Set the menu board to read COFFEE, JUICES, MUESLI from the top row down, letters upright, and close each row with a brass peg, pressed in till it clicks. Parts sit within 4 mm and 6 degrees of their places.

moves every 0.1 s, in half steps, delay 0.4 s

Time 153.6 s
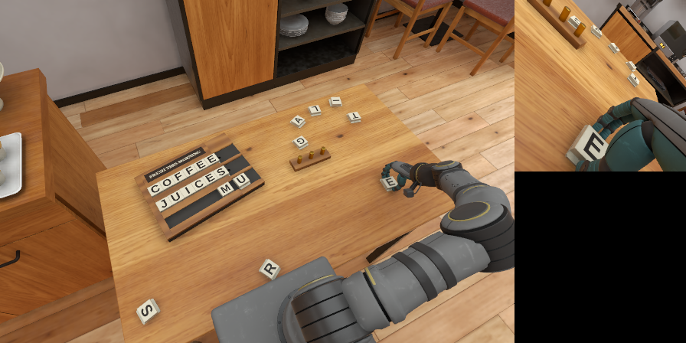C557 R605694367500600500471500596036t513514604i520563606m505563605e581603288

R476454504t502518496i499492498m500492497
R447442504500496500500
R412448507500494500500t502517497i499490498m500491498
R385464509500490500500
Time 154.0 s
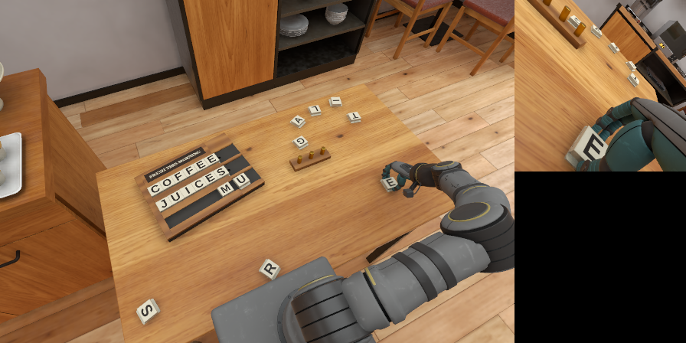C557 R605694367500600500471500596034t513514605i520560606m505560606e581603288

R369482510500490500500
R363492510500488500500
R360496509500488500500
R360498509500488500500
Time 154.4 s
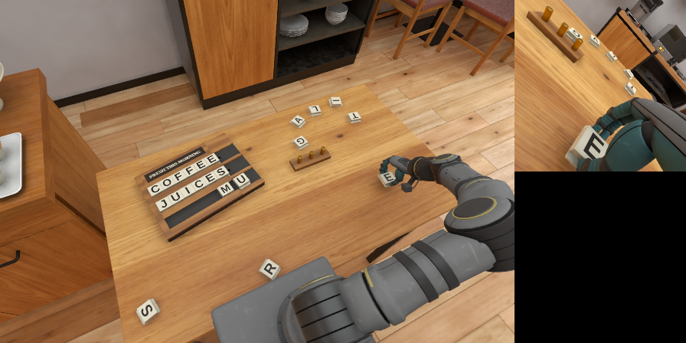C557 R598686367500600500470500595031t513516604i520560606m506560605e578595287

R360500509500488500500
R361500511500490500500
R361500511499490503500
R363498510498490501500
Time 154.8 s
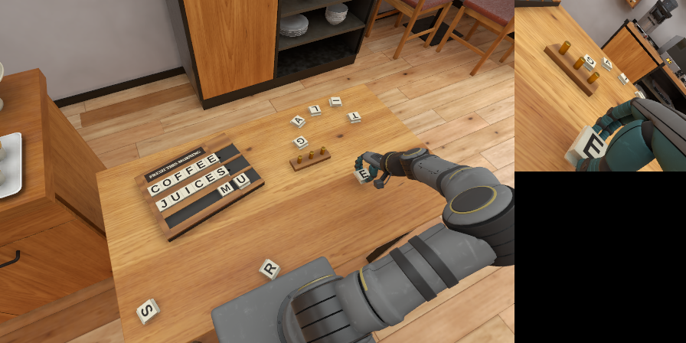C557 R577684369500600500464500593031t513516605i520559606m506559606e573588287

R362500508498488501500
R360500509500488500500
R360500509501488502500
R361498511501488502500
